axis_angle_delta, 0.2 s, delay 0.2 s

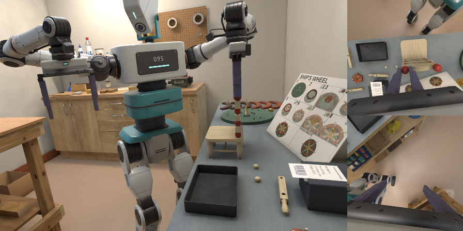R 284 -389 246, 0 0 -100, 0 -100 0, 128. L 508 115 248, 1 0 -100, -75 66 -1, 26. Base. Camera 1087 -444 392, -86 45 -25, 48 87 -9

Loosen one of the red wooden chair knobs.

right position: 0.1 0.0 0.0
left position: -0.1 0.1 -0.7; rotation: 0.01 0.07 1.00 9.0; gripper: 0.0
base: 0.0 0.0 0.0
